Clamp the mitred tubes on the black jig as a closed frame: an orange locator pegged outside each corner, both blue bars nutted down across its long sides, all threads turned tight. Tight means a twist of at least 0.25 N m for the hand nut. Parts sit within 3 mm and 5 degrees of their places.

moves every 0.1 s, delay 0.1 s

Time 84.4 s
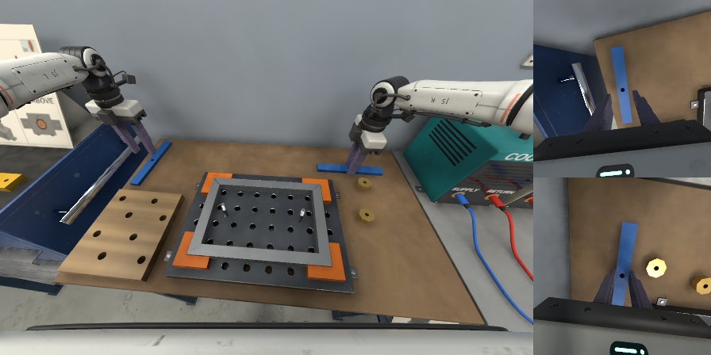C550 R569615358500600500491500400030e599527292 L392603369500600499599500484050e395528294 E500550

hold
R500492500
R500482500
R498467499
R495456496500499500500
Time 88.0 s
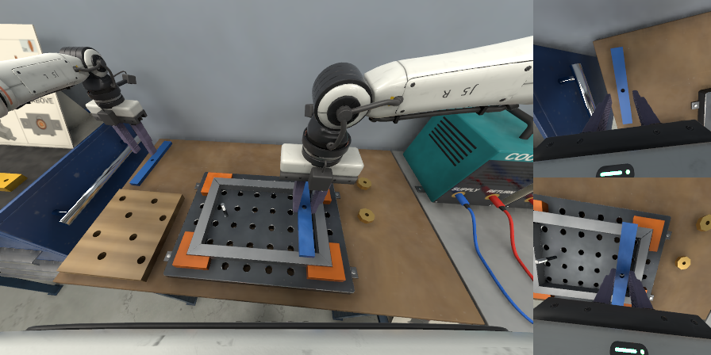C550 R519593307500600500600500491030e592512293 L392603369500600500599500484050e395528294 E500550

R500499500
hold
hold
hold
R500500500
R500503499
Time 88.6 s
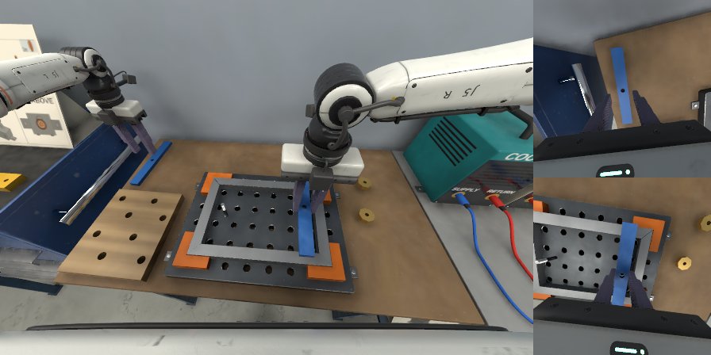C550 R519594307499600500600501491030e592512293 L392603369500600500599500484050e395528294 E500550

R500507499
R500509499
R500511500499500499500
R500512501
R500510500500500500500
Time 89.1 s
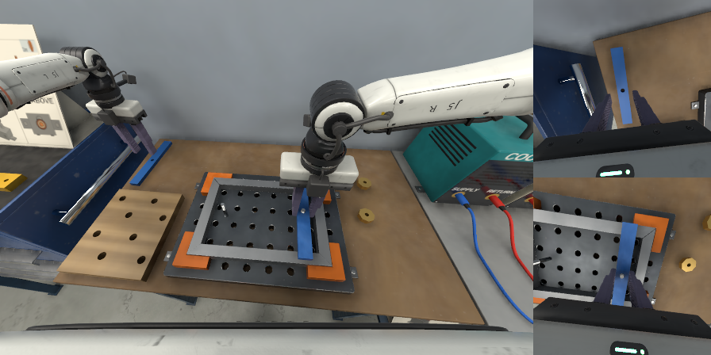C550 R519600307500600499600500491030e591515295 L392603369500600500599500484050e395528294 E500550

R500507499
R500504500
R500502500
R500500500
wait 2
R500502499500500500512
hold
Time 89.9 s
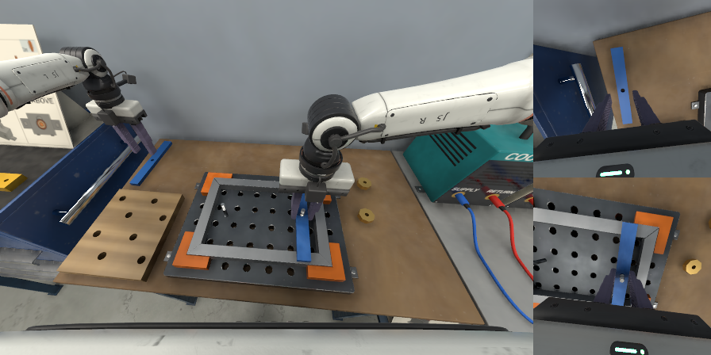C550 R519603307500600500600500492030e591517295 L392603369500600500599500484050e395528294 E500550

hold
hold
R500501500
hold
R501495500 L501503500
R501488500e501491497 L502510501
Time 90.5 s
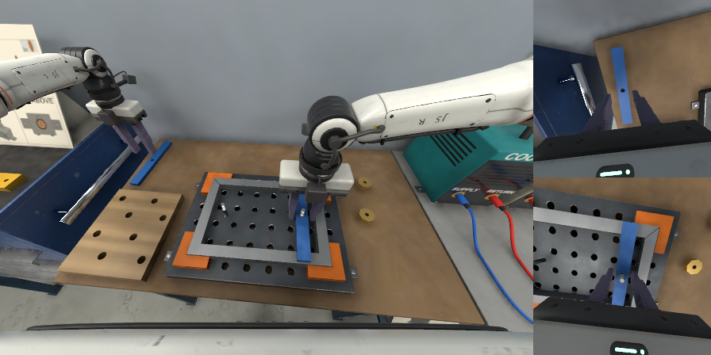C550 R519603307500600500600500492042e591517295 L392603369500600500599500484050e395528294 E500550

R502477502500501500500e504485494 L502516501
R506466504500503500500 L501518501
R516463510500508500517 L500517501
R530469518499514500500 L501515500
R542480525499519500500 L501512501
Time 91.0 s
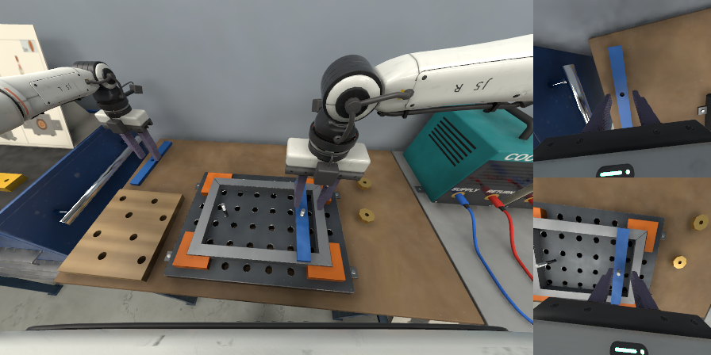C550 R524588310500600500599500483042e598510289 L393612369500600500599500484050e396533296 E500550

R548491529500524500500 L500509500
R551498530500527499500e526504480 L500505500500500500460
R553500531500528499500e521503482 L500502500500500500460
R553500532501527499500 L500501501500500500460
R552500532501527499500 L500500501500500500460
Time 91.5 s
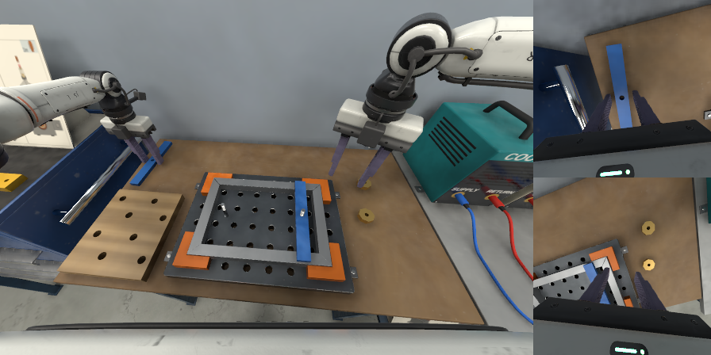C550 R551584326499600500580500439059e611513279 L393615369500600500599500484033e396534296 E500550

R549505530500525499500 L500500500500500500490
R544514527500521499500 L500500500500500500490
R534524520501515499500 L500500500500500500490
R521534512501509499500
R510534507501504499500e500510503
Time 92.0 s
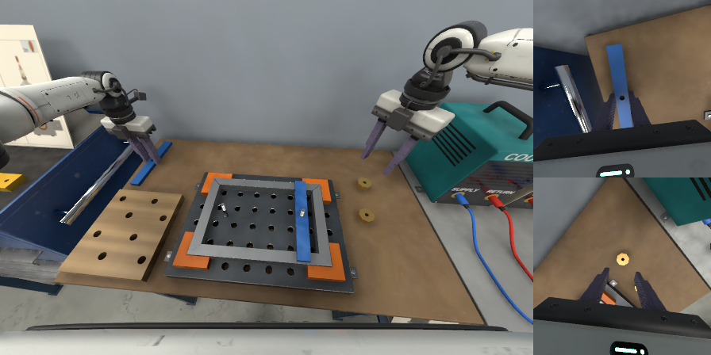C550 R574592340500600500551500414059e614519277 L393615369500600500599500484030e396534296 E500550

R503527503e499506503
R500515501501500500500
hold
R500501500
hold
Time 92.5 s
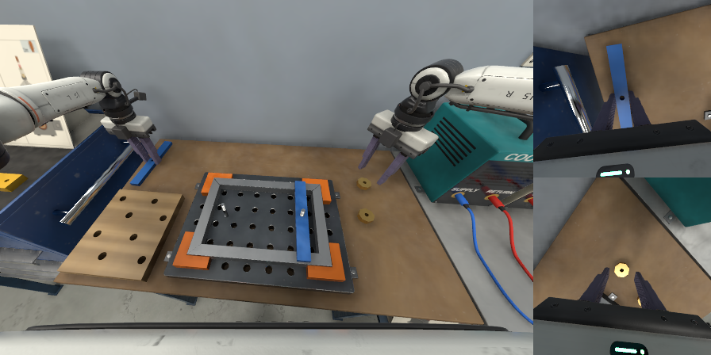C550 R575602341500600500549500413059e614521278 L393615369500600500599500484030e396534296 E500550

R500500500
L500496500
L500488500
L501473500
L503458499
L511453493
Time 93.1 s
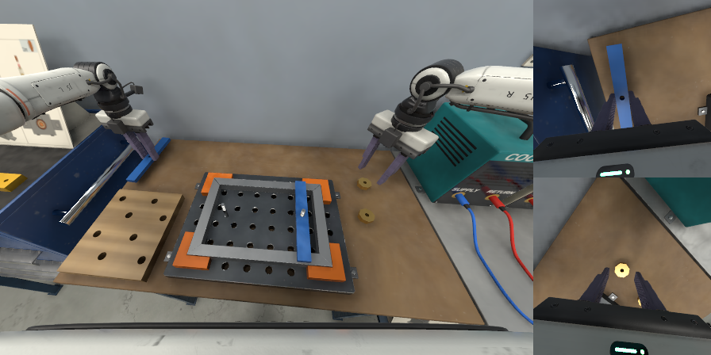C550 R575602341500600500549500413059e615521277 L394606369500600499599500484030e395529295 E500550

L523459482
L536472472500499500500
L545485465e481480480
L550493462499499499500e487484484
L551495461499498499500e491488488
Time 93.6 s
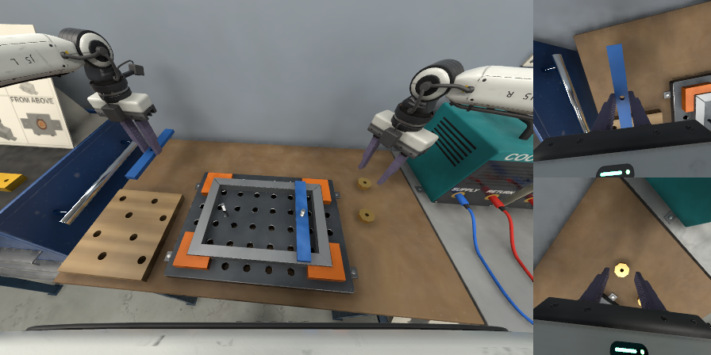C550 R575602341500600500549500413059e615521277 L413593354499600500599501485030e385517285 E500550

L551494461e495490492
L551494462499498499500e500490496
L551495462e505491501
L551495461499499499500e508489503
L551494461500499499500e513488506
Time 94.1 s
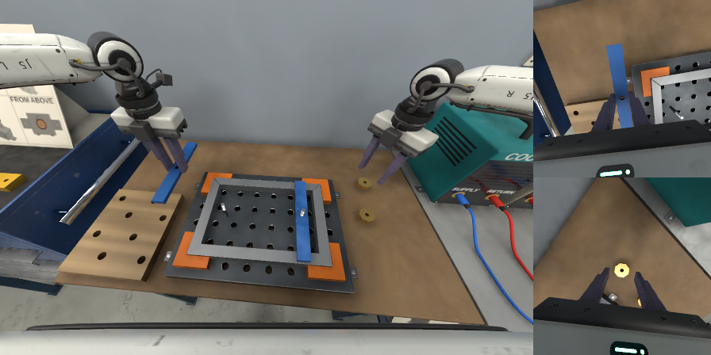C550 R575602341500600500549500413059e614521277 L440591333500600500599500489030e385511283 E500550

L551494462500498500500e517488509
L550494463e522487512
L548495464499499499500e524486512
L540495470
L528496480
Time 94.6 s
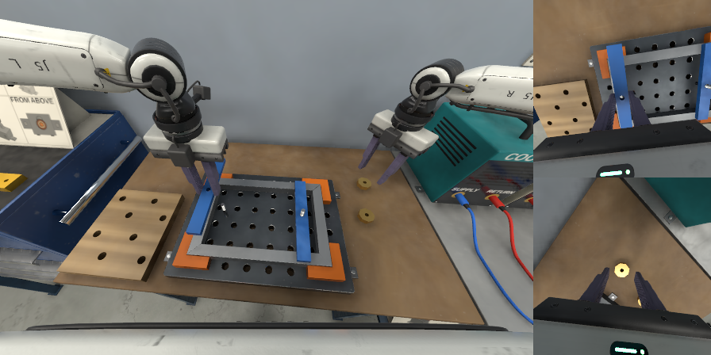C550 R575602341500600500549500413059e614521278 L465589314499600500600501491030e396504288 E500550

L516497489
hold
L501499499
hold
hold
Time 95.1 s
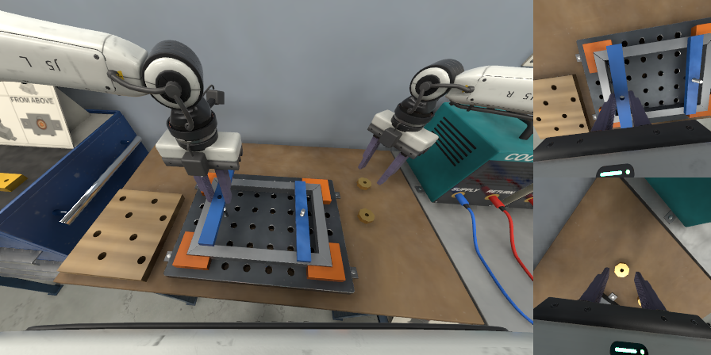C550 R575602341500600500549500413059e614521277 L469589311500600500600500491030e399504290 E500550

L501502500
L501505500500499500500
L500507500
L500506500
L500505500
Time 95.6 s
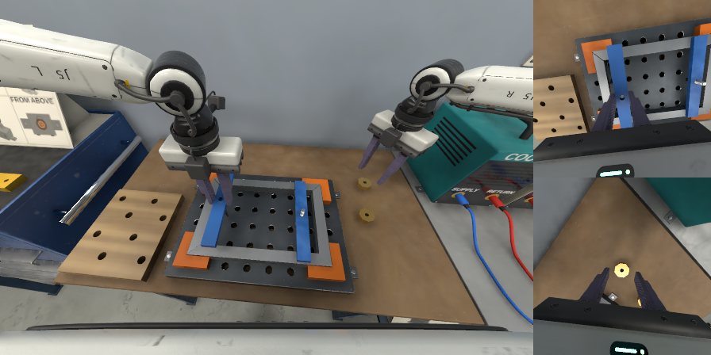C550 R575602341500600500549500413059e614521277 L469592311500600500600500492030e399505291 E500550

L500503499
L500501499
hold
hold
L501500501
L501503501
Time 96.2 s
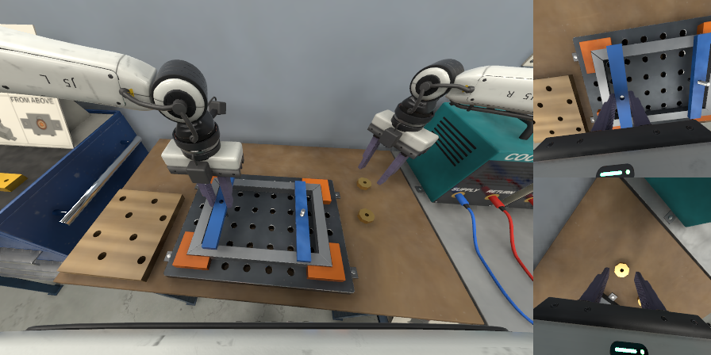C550 R575602341500600500549500413059e614521277 L469594311500600500600500492030e400506291 E500550

L500506500
L500509499
L500512499
L500512500
L500510500
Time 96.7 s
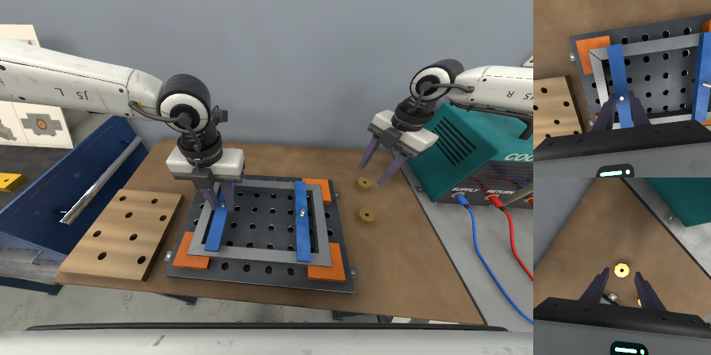C550 R575602341500600500549500413059e614521277 L469599311500600500600500492030e400509293 E500550

L500508500
L500505500
L500502500
L500500500501500500500
hold
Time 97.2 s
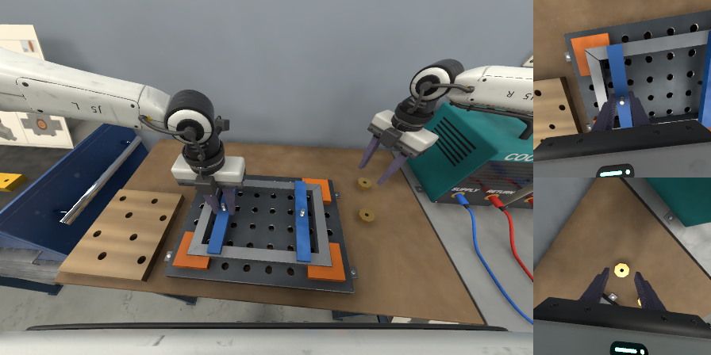C550 R575602341500600500549500413059e614521278 L469603311500600500600500492030e401510294 E500550

hold
L500502500501500500512
hold
hold
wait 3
R500501500 L500498500
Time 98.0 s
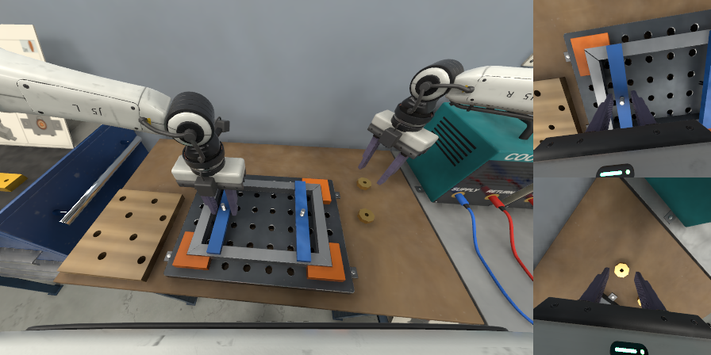C550 R575602341500600500549500413059e614521278 L469604311500600500600500492042e401510294 E500550

R499507500 L500491500
R498514499499501500500 L499481500500500500512
R498518499 L490469500
R499520500 L479461500e480485480
R500518500 L462464500e468487470
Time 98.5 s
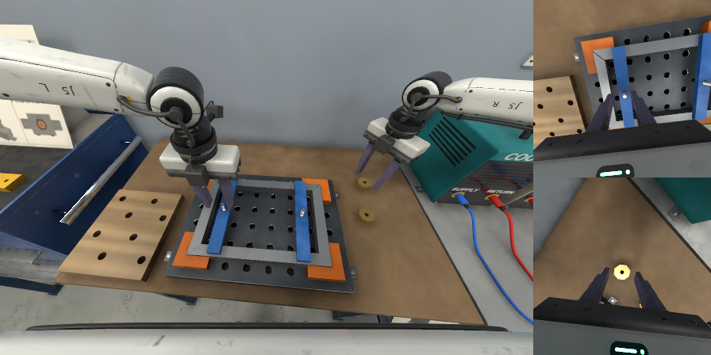C550 R575609340500600499548499412059e614524279 L464591311500600501600500492045e395505288 E500550

R500515500 L448471499e459498464
R500510500 L441476499e457507461
R499507500500500500460 L440477500e461511460
R500504500500500500460 L439478500499500501500e467513461
R500502500500500500460 L439478500e472514462
